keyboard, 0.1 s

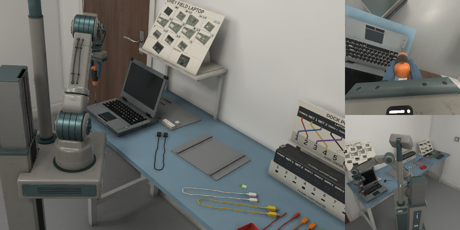R -326 800 1830, -1 100 -3, -89 1 45, 31. Base. Camera 1013, 4 48 87, 100 -8 0

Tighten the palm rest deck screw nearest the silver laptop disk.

> a3 f1 w1 q13 l1 x10
